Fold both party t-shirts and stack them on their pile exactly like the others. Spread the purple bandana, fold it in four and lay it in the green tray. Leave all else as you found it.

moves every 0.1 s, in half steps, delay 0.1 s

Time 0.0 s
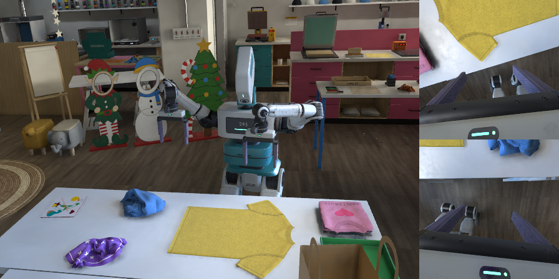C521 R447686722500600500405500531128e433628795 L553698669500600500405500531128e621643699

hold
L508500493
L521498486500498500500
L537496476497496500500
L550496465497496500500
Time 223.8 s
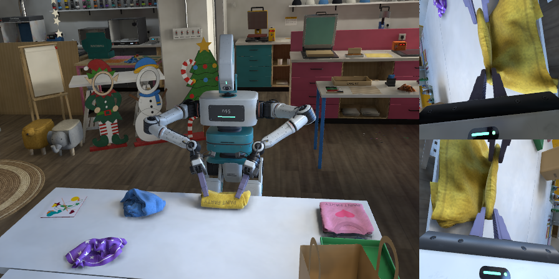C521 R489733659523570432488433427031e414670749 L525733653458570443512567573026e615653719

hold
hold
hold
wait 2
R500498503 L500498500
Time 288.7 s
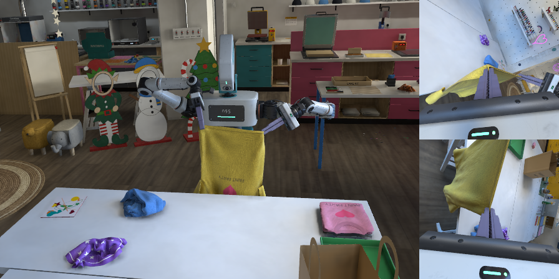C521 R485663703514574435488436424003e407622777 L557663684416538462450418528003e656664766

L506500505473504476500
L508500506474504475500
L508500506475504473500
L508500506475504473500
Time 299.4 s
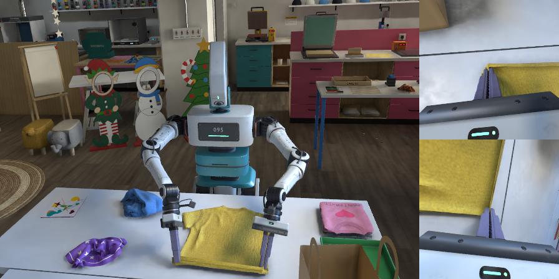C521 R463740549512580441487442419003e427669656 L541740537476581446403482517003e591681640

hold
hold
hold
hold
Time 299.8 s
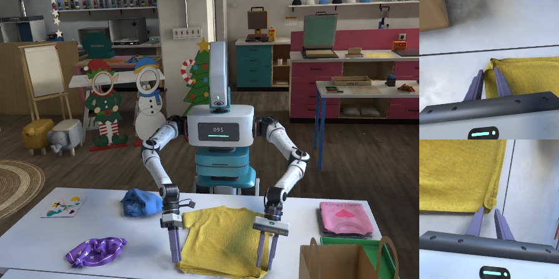C521 R462740549512580441487442419030e426669657 L541740537476581446403482516030e592681640

hold
hold
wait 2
R498498499 L498498499
R499484494 L498486496
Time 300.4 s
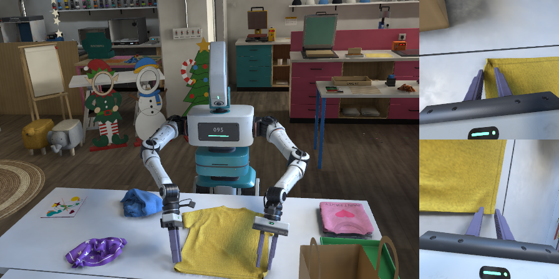C521 R463740549512580441487442419030e426669656 L541740537476581446403482517030e592681640

R497468490 L499468492
R497450488502498501500 L500452487502498501500
R495440486500496503503 L501442486503494502503
R498446496502490507500 L505448494508484506500
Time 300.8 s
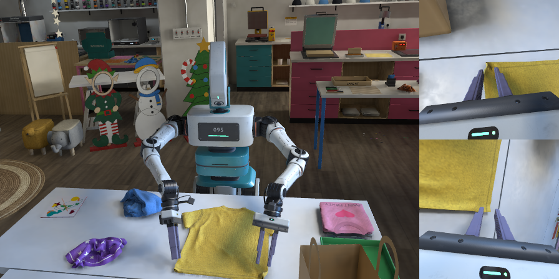C521 R462734547512580442488443419030e428667656 L541733535476581446403482516030e590678639

R499458507506484512505 L509460505511474509505
R499466514507482513500 L507468513514468511500
R498472522507482513500 L511472519514468511500
R496474528508480516500 L510472523514468511500
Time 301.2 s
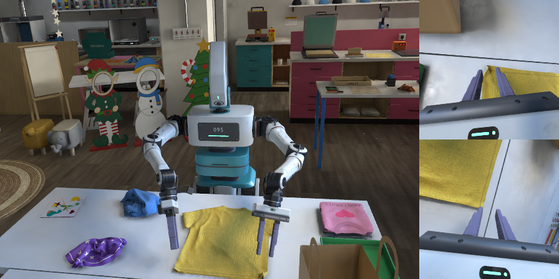C521 R462723548512583446501445416035e429662656 L543724535480584449403475497035e588673638

R497476530508480516504 L513476528516468512504
R498480534507482513500 L513480533516468512500
R497484536507482513500 L513484535514468511503
R496486538509480515500 L513486535514468511500
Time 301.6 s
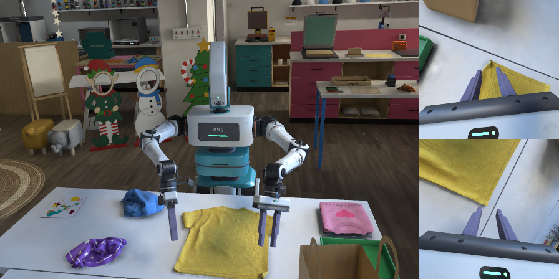C521 R461718555510587452519451415039e427657657 L545718541485588454410469470039e591669638

R498488539509480515505 L513488535515468514500
R499492537507480513500 L512492537515468514500
R497496536507480513500e488478509 L512494537514468511500
R497496536507480513500e489482507 L510496533514468508500
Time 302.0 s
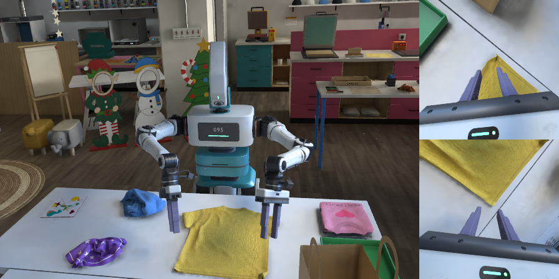C521 R461715563507591459537459417044e423653659 L548715550487591460424465446042e595668640

R497498536507480511500e488486506 L511500531514466508500
R498500534508478509500e485492509 L513500533511466509500
R500500536509478507500 L511500534509466507500
R500500538509478507500 L512502537511464506500
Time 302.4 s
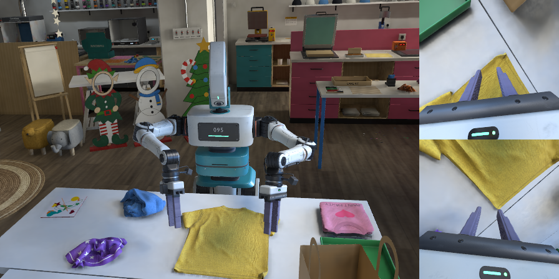C521 R460715571505593464554467422044e420649661 L551715557490593466443466425042e599668641

R500500538508478506500 L512500537511464506500
R499500540508478506500 L512500537511466506500
R499500540507478508500 L513500538511466506500
R499500540508476509500 L512502540511464506500
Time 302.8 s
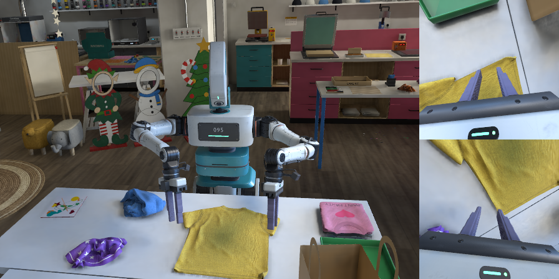C521 R460715580505596471568475431044e416648663 L553715565494595471467471410042e602668642

R499500540509478507500 L512500540511464506500
R501500541508478506500 L510500539511466506500
R501500541508478506500 L510500539511466506500
R498500542509478507500 L512500540511464506500
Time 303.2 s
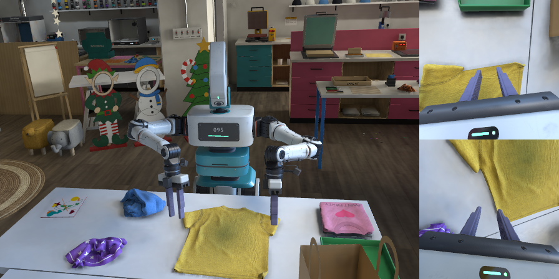C521 R460715589504597477580483443044e413647665 L556715574497597477494477403042e606668644

R501502541508478509500 L510500539511464506500
R499502540507478508500 L510502539511464506500
R499502540508476506500 L510502539511466506500
R502502540509476505500 L512502537508464503500
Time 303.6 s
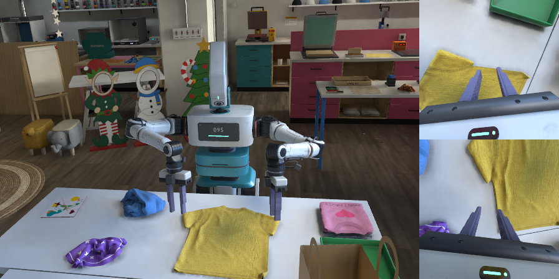C521 R460715598502599483590491456044e410646666 L559715582498599484522485404042e609669646

R503506538508476503500 L510506536506464502500
R502510537506476502500 L509510537506464502500
R502512537506476502500 L509512537506464502500
R503516538506476502500 L509516537506464502500
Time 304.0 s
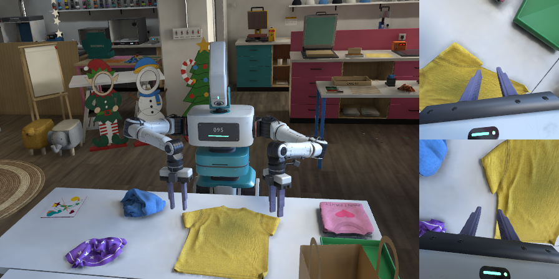C521 R461716606502599489596496474044e408646668 L561716591500599489548490413042e613670649

R503520538506476502500 L509520537508462503500
R503522538506476502500 L507522536508464503500
R503524538506476502500 L509524537507464501500
R503526538506476502500e491504505 L507524536507464501500
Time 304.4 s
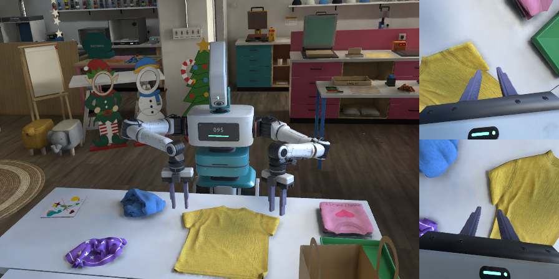C521 R462720615501600493600498492044e405647670 L563720599500600493570495429042e617672652

R502526537506476502500 L507526536506464502500
R503524535506478502500 L506524535506466502500
R503522532506480502500 L505522532504470501500
R502518524504484501500 L503518522504478501500
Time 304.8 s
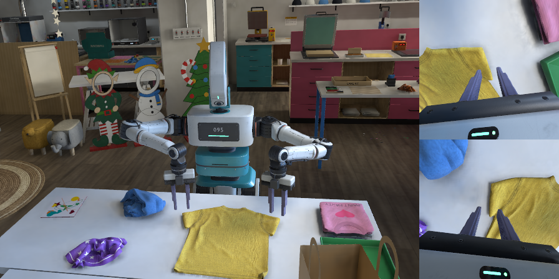C521 R462726623501600498599500510044e403649670 L565726607500600498587499451042e621675656

R500512516503490500500 L503512515504484501500
R499506507502494501500 L501506508502492501500
R500502503
L500500500500500500500
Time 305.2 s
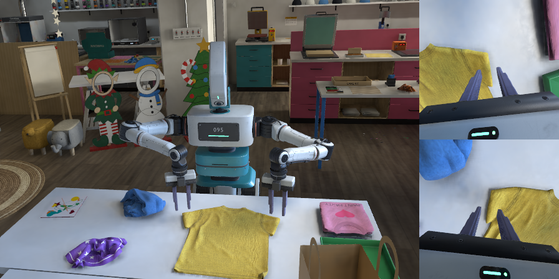C521 R462729627500600500598500519044e402650671 L565729611500600500593500463042e622676658

hold
R500504500 L500504500
R501528498501500496500 L498528499502500504500
R501554496502500491500 L497554498504500508500
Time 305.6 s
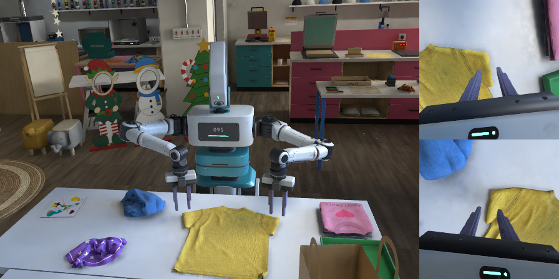C521 R463730627500600500598500520044e402650670 L565730611499600500593501463042e622676658

R501566496501502488500 L497566498504500511500
R502562497501500488500 L497562498503500510500
R501538498501500493500 L500538500501500506500
L500512500500500503500
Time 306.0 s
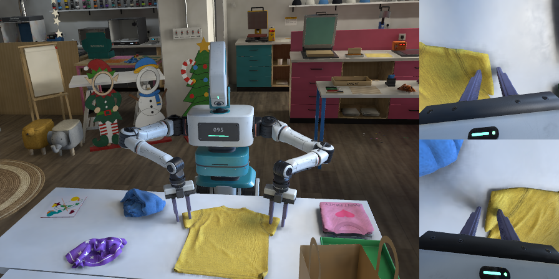C521 R463743626508600502598492519044e400658671 L565743610493600503592508463042e624681660

hold
L499500502
hold
hold
hold
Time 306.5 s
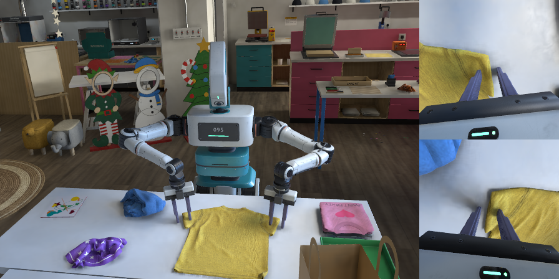C521 R463744626508600501598492519044e400659671 L564744611492600503592509463042e624681661

R500502500 L500502500
L500504500
R500502500 L500506500
L500506500
R500502500 L500506500
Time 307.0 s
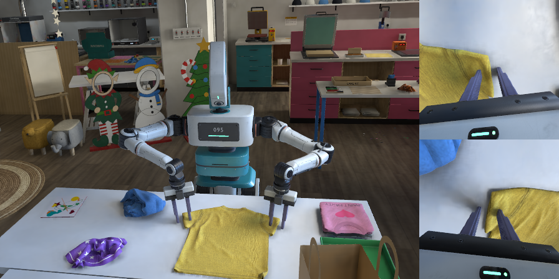C521 R463744626508600501598492519044e400659671 L564744610492600503592509463042e624681661

hold
R501504498
R501502498500500500494 L499506502500500500496
R503502500 L496506502
R504500501500500500489 L495504503500500500491
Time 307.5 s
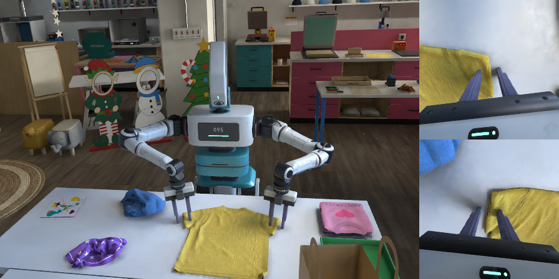C521 R463744626508600501598492519044e400660671 L564744610492600503592508463042e624681661

R506500502 L493504502
R504500501500500500484 L496504502500500500495
R504500501 L496504502
R504502501500500500494 L496504502500500500494
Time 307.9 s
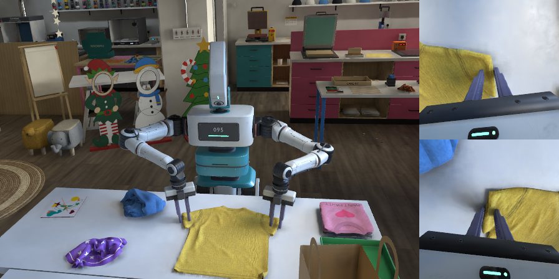C521 R464744627508600501598492519028e401660670 L563744611492600503592509463028e624682660

R506502499 L495504503
R506502499500500500495 L498506503501500498495
R504504501 L496504502
R504504501500500500495 L496506502500500500495
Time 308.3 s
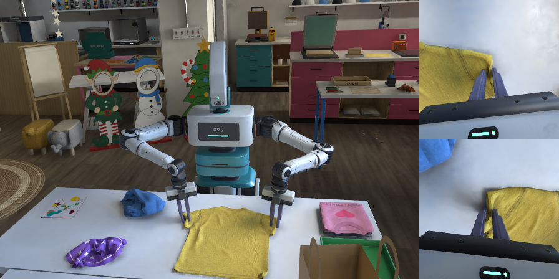C521 R465744627508600501598492519017e401660670 L562744611492600503592509463018e623682660

R506502502 L496506502
R506504502502500501494 L498506503500500500493
R509504502502500501494 L493506505501500498493
L495506503
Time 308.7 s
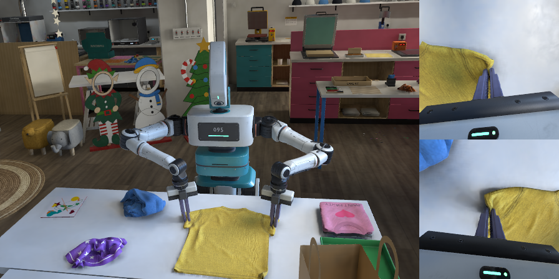C521 R466744627508600501598492519006e402660669 L561744612491600502592509463005e623682660

hold
R502504501
hold
hold
hold
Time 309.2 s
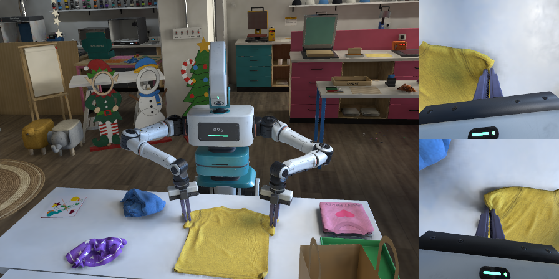C521 R467744627508600501598492519005e403660669 L561744612492600503592508463005e623682659

hold
R499502507501500498500 L499504507502500501500
R498498516 L503500515
R496496525 L507498523
R497494530 L509496530
R497496536 L509496537
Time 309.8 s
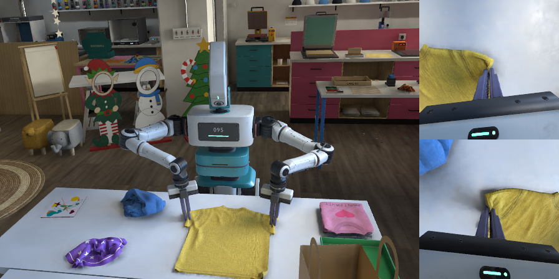C521 R467744630509600502598491519005e401659670 L561744615492600503592509463005e624682661

R499498540 L509498540
R501500541501500498500 L508500542
R502500542 L508500542
R504500544 L508500542
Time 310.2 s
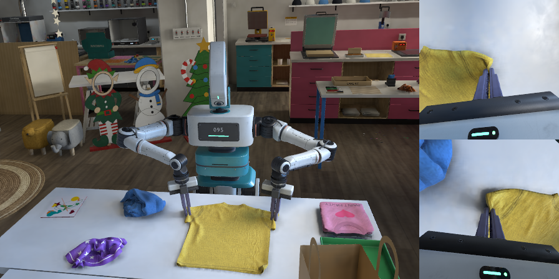C521 R467743639509600502598491519005e397659674 L563743624492600503592509463005e629680666

R505500542 L508500542
R505500539 L508500542
R503500538 L508500542
R505500539 L508500542
